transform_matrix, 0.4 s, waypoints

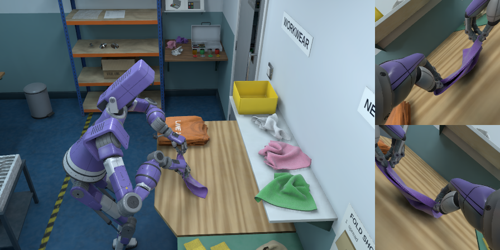R 426 -117 895, 23 6 -97, 94 25 23, 1, tips 15 46 123, 20 63 125, 4 61 125, -13 57 122. L 427 74 897, 22 -7 -97, -92 33 -23, 0, tips 16 -37 125, 21 -52 126, 8 -53 126, -13 -47 122. Base. Camera 378 -1474 2141, 5 83 -56, 100 -5 1
right matrix: -0.256 0.940 0.226 0.426 0.967 0.248 0.062 -0.117 0.002 0.235 -0.972 0.895; gripper: 0.001; thumb: 0.015 0.046 0.123; index: 0.020 0.063 0.125; middle: 0.004 0.061 0.125; ring: -0.013 0.057 0.122
left matrix: -0.338 -0.916 0.217 0.427 -0.941 0.330 -0.075 0.074 -0.003 -0.230 -0.973 0.897; gripper: 0.000; thumb: 0.016 -0.037 0.125; index: 0.021 -0.052 0.126; middle: 0.008 -0.053 0.126; ring: -0.013 -0.047 0.122
base: 0.000 0.000 0.000

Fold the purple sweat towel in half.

right matrix: -0.255 0.906 0.337 0.445 0.967 0.239 0.090 -0.118 0.001 0.349 -0.937 0.936; gripper: 0.000; thumb: 0.020 0.081 0.100; index: 0.020 0.042 0.116; middle: 0.005 0.048 0.119; ring: -0.013 0.058 0.122
left matrix: -0.329 -0.879 0.345 0.447 -0.944 0.308 -0.117 0.075 -0.004 -0.365 -0.931 0.949; thumb: 0.021 -0.079 0.100; index: 0.018 -0.026 0.112; middle: 0.005 -0.039 0.118; ring: -0.013 -0.048 0.122
